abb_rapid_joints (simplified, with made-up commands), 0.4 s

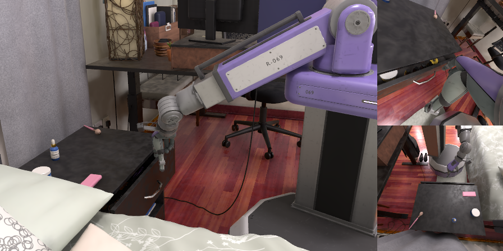R joints 60 60 47 -39 -52 91, 236 -487 195, 8 3 -100, -62 -78 -7, 65, tips 15 -10 122, 16 103 119, 6 37 87, -9 31 79, -18 33 71. Torso joints 427. Camera 1079 285 754, -74 -57 -36, -61 79 0
MoveAbsJ [60.1,60.3,46.7,-38.7,-52.0,91.5], v10, fine, tool0;
g_MoveTo 64.9;
Set_thumb [14.9,-10.0,122.0];
Set_index [15.7,103.2,118.6];
Set_middle [6.5,36.6,86.7];
Set_ring [-8.7,31.5,78.7];
Set_little [-18.3,32.5,70.7];
Set_torso [426.8];

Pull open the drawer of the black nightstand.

g_MoveTo 65.1;
Set_thumb [14.8,-9.7,122.0];
Set_index [15.9,103.4,119.1];
Set_middle [6.5,36.6,86.6];
Set_ring [-8.8,31.4,78.1];
Set_little [-18.2,32.8,70.8];
Set_torso [382.5];
